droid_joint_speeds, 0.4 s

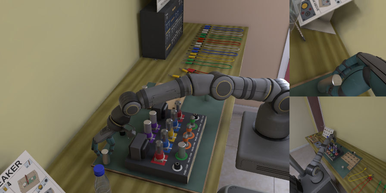R joints -27 64 17 34 -21 47 9, 616 370 62, 0 0 -100, 87 50 0, 19, tips 13 24 104, 17 56 105, 3 56 105. Torso joints 460. Base. Camera 194 988 781, 32 -77 -55, -94 -35 -5

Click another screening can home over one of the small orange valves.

[0.13, -0.77, 0.03, 0.78, 0.06, 0.01, 0.10, 0.94, 0.000, 0.000, 0.000, 0.000, 0.000, 0.000, 0.000, 0.000, 0.000, 0.000, 0.000, 0.000, 0.000]
